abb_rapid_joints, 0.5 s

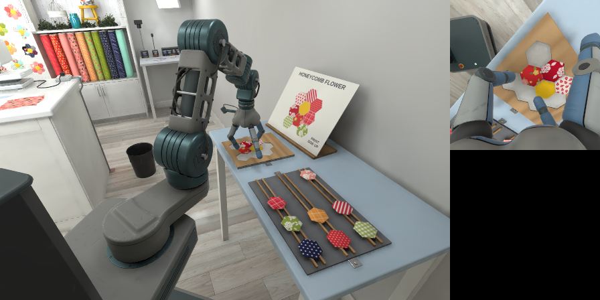R joints 22 -11 21 107 0 52 42, 582 -132 48, 0 0 -100, 60 -80 0, 59, tips 0 -38 157, 123 0 139, 0 39 158, -123 0 139. Torso joints 541. Base. Camera -216 -325 526, 80 29 -52, 31 -95 -4
MoveAbsJ [21.8,-11.0,20.8,107.4,0.2,51.6,42.1], vmax, fine, tool0;
g_MoveTo 58.6;
Set_thumb [0.0,-38.5,157.4];
Set_index [122.8,0.0,139.1];
Set_middle [0.0,39.1,157.5];
Set_ring [-123.1,0.0,139.0];
Set_torso [540.9];
Set_base [0.0,0.0,0.0];

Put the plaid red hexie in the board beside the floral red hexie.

MoveAbsJ [34.4,-14.2,5.6,126.6,-0.1,47.9,29.7], vmax, fine, tool0;
g_MoveTo 59.0;
Set_thumb [0.0,-38.6,157.4];
Set_index [123.9,0.0,138.8];
Set_middle [0.0,39.5,157.5];
Set_ring [-123.9,0.0,138.2];
